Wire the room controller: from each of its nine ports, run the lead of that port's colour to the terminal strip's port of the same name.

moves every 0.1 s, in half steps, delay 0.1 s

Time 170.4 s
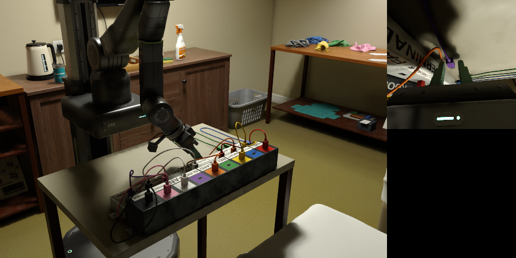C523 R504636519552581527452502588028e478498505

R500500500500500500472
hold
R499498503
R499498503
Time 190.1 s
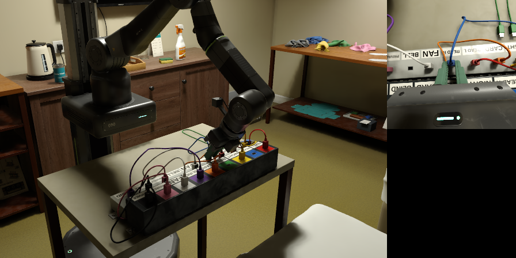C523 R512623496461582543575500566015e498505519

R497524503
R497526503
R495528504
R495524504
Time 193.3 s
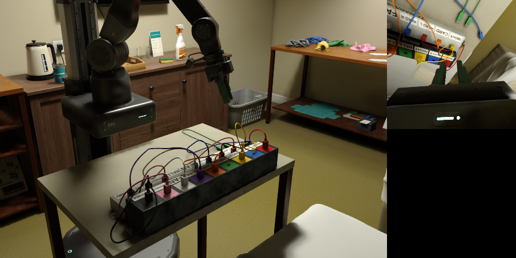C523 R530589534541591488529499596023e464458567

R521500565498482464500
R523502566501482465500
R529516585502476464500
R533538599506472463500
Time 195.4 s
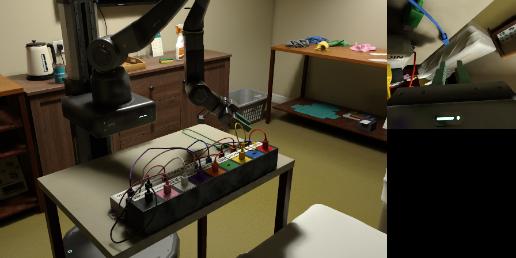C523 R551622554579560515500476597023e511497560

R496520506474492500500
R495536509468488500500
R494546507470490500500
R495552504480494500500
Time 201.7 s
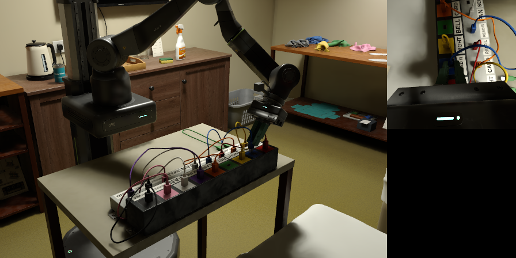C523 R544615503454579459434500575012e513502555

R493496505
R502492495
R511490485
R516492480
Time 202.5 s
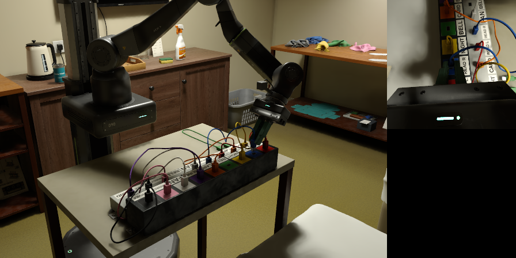C523 R546613500453579460434500575012e514504553

hold
R498510501
R498520501
R498526501
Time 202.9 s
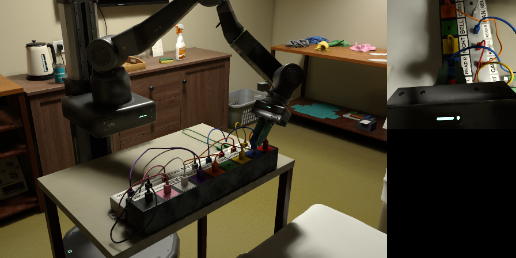C523 R547616500453579460434500575012e515506553

R497524499
R496526500
R496528500
R496524500
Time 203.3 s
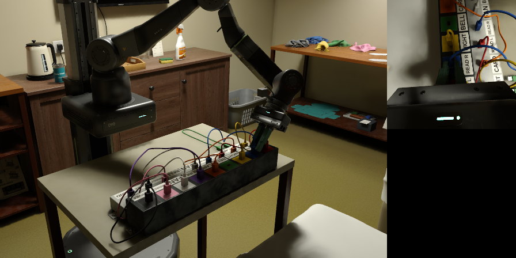C523 R547619500453578459434500575012e516508553

R497520499
R497510499
R496498500
R496496500
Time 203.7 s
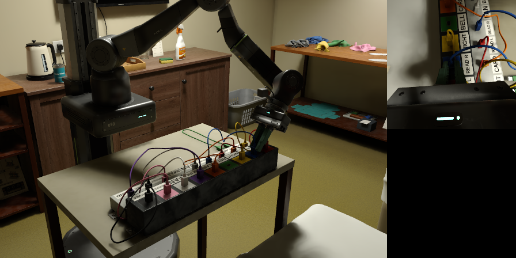C523 R547619500453578459434500575012e516508553

hold
hold
hold
R498496501500500500516
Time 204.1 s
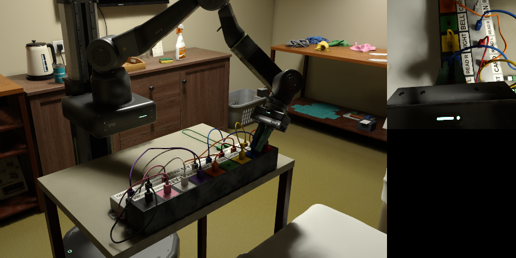C523 R547619500454579459434500575012e516507553

hold
hold
hold
hold
hold
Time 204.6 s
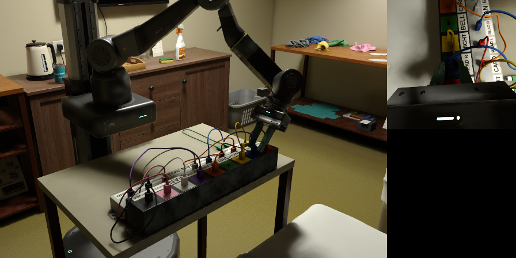C523 R547618500454579459434500575028e516507553

R498496501499500498500
R506476508500498496500
R516452517499496492500
R518424518499498483500
R514404514502506473500
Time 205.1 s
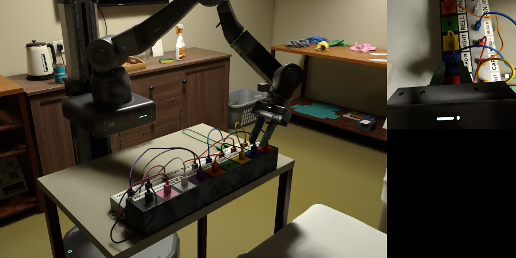C523 R549612502458580458433503574028e512500556

R506396508507518460500
R497406508513530449500
R487436516520536448500
R480466526524538453500
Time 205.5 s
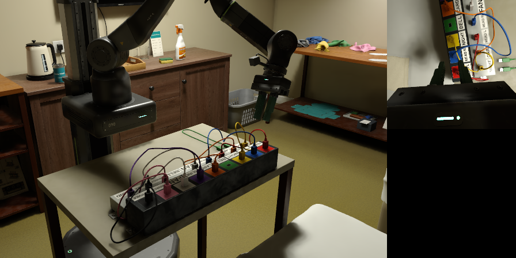C523 R550592504480593469449517584028e495480556

R476488536524538460500
R472496542523540462500
R468498544522540465500
R466498544523542467500
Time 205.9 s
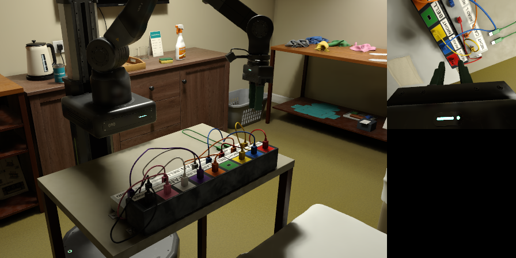C523 R545589512503599488480512597028e482470556

R466498544523544467500
R468498544521546467500
R468498544520548466500
R468498544518548464500
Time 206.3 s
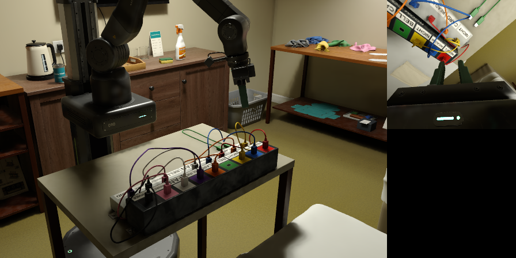C523 R539589522525597499514497599028e471463559

R468498544512548460500
R468498544502544458500
R468498544486530456500
R470500543474518459500
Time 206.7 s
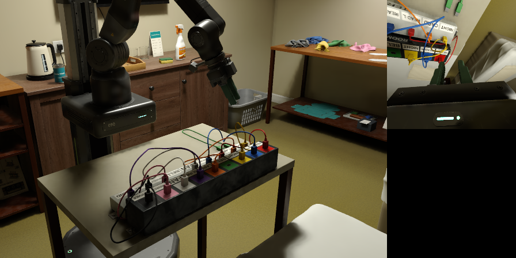C523 R533589531552585491543483589028e463459565

R470516543472518464500
R473538539472526470500
R477570533475540476500
R480594526477552481500
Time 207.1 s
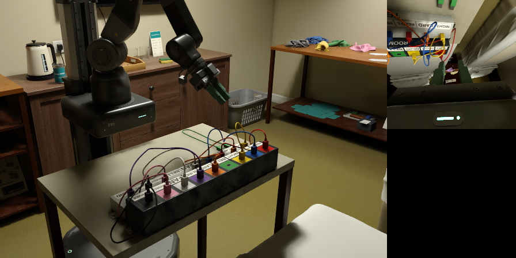C523 R526595540566566465555489583028e482467576

R485606517479546491500
R490606506481532501500
R493588499490516506500
R497560497496506506500
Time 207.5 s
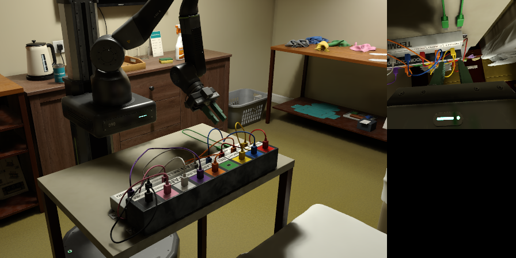C523 R524618543555556438576498565028e509494590

R497530499500502504500
hold
hold
hold
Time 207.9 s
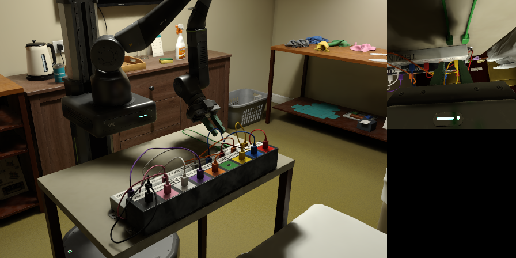C523 R524623543552557437577500564028e512498591

R498528501
R496556502500502500500
R496564502
R498552501
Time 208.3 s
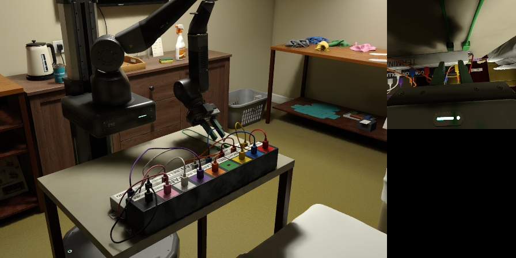C523 R523631543552557436578500563028e518509593

R498532501
R498512501
hold
R497500499500500500472
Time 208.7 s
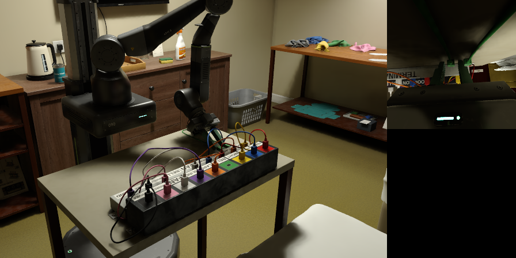C523 R523637543552557436578500563028e521514594

hold
hold
hold
hold
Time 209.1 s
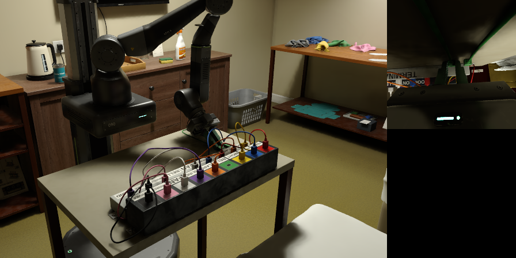C523 R523637543552557436578500563015e521514594

hold
R498480501504500498500
R497460499508498499500
R487438490522494502500
R476426480538492508500
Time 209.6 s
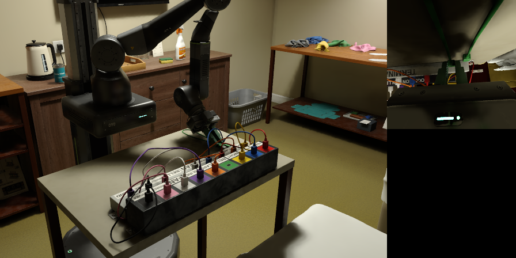C523 R523632543553560440577497564015e515503589

R453434461550498516500
R434452445554504521500
R425476434555514523500
R421492431556526524500
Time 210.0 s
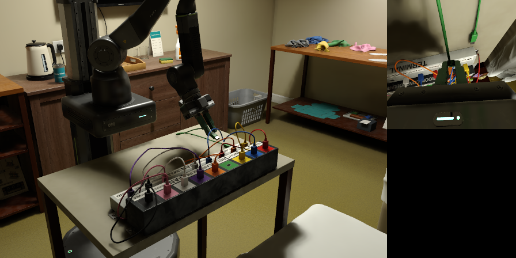C523 R510619532542586469580482557015e492476562

R425500429557532522500
R429502428556534520500
R434504425557526517500
R439502421555512518500
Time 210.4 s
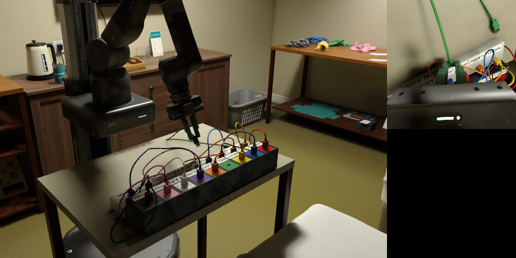C523 R497619518526597496592477532015e475471538

R448500416549494519500
R455500413542480524500
R471500408535470527500
R485498407527462528500
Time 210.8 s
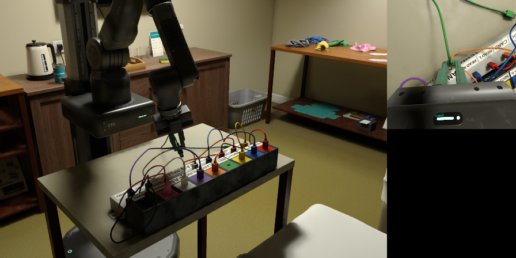C523 R487619499510595531593481530015e470481518

R506500411521456530500
R523500419518454532500
R526500444515458531500
R521500467512468528500
